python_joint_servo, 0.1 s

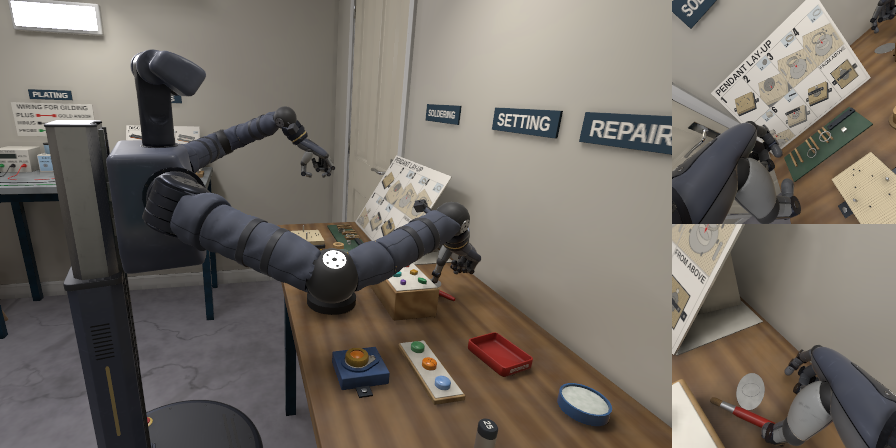R joints 67 45 -51 67 79 -65 4, 687 -306 45, -6 27 -96, 97 22 0, 48, tips 15 3 124, 15 87 122, 7 44 74, -10 40 66, -22 39 59. L joints 100 55 -76 112 79 -81 43, 529 200 203, 0 0 -100, -96 26 0, 19, tips 17 -23 106, 17 -70 107, 6 -43 74, -10 -40 66, -21 -39 60. Torso joints 614. Base. Camera 41 -1014 464, 40 86 -31, 91 -41 3
right.servo_j([1.163, 0.786, -0.893, 1.163, 1.387, -1.131, 0.072])
right.gripper.move(0.048)
right.move_thumb(0.015, 0.003, 0.124)
right.move_index(0.015, 0.087, 0.122)
right.move_middle(0.007, 0.044, 0.074)
right.move_ring(-0.010, 0.040, 0.066)
right.move_little(-0.022, 0.039, 0.059)
left.servo_j([1.747, 0.967, -1.320, 1.961, 1.381, -1.417, 0.743])
left.gripper.move(0.019)
left.move_thumb(0.017, -0.023, 0.106)
left.move_index(0.017, -0.070, 0.107)
left.move_middle(0.006, -0.043, 0.074)
left.move_ring(-0.010, -0.040, 0.066)
left.move_little(-0.021, -0.039, 0.060)
torso.move(0.614)
base.move(0.000, 0.000, 0.000)

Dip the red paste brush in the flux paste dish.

right.servo_j([1.144, 0.804, -0.890, 1.193, 1.388, -1.123, 0.082])
right.gripper.move(0.033)
right.move_thumb(0.016, 0.014, 0.110)
right.move_index(0.016, 0.076, 0.108)
right.move_ring(-0.010, 0.041, 0.066)
right.move_little(-0.021, 0.039, 0.060)
left.gripper.move(0.018)
left.move_thumb(0.017, -0.023, 0.107)
left.move_index(0.016, -0.070, 0.107)
left.move_ring(-0.010, -0.041, 0.066)
left.move_little(-0.021, -0.039, 0.059)
